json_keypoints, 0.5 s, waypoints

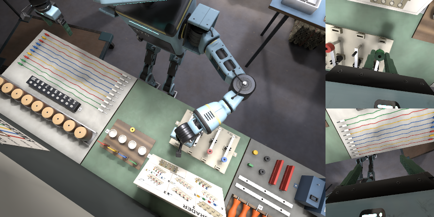R 362 -337 381, 0 0 -100, 0 -100 0, 110. L 513 410 113, 0 0 -100, -1 -100 0, 26. Base. Camera 682 399 1107, -27 -15 -95, -48 88 0
{"right": {"points": [361.6, -337.7, 500.9, 361.7, -272.5, 381.1, 361.8, -402.5, 380.8]}, "left": {"points": [512.5, 409.9, 232.9, 512.7, 386.9, 112.8, 513.2, 433.4, 112.9]}, "base": [0.0, 0.0, 0.000]}

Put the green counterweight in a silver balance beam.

{"right": {"points": [361.4, -337.6, 500.8, 361.5, -272.4, 380.9, 361.6, -402.4, 380.7]}, "left": {"points": [483.4, 485.6, 239.3, 483.5, 476.0, 119.2, 483.7, 496.2, 119.3]}}
